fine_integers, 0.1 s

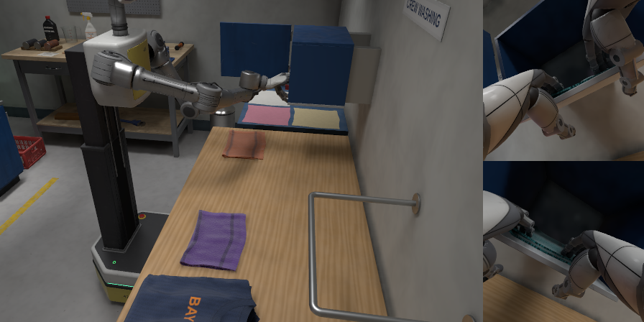R 791 200 1112, 67 13 -74, 74 -1 67, 72, tips 12 10 134, 25 96 135, 7 100 135, -11 97 131. L 795 312 1099, 88 -7 -47, -47 -8 -88, 75, tips 11 -6 134, 25 -97 135, 7 -98 135, -11 -96 131. Base. Camera 802 -1524 1749, -13 85 -51, 99 15 1
79141,20036,111238,17926,18697,8272,7182,1190,962,13364,2495,9576,13527,667,9951,13524,-1144,9709,13130,79534,31238,109914,-16134,15572,-10500,7493,1128,-611,13415,2508,-9665,13544,659,-9783,13532,-1137,-9565,13149,0,0,0

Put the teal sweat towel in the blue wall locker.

78463,20040,111082,18012,18755,8197,6561,1291,1470,13364,2495,9043,13527,617,10059,13522,-1144,9214,13133,78801,31288,110161,-16160,15586,-10497,6730,1221,-869,13416,2507,-9243,13544,658,-9373,13530,-1137,-9068,13149,-17,0,4
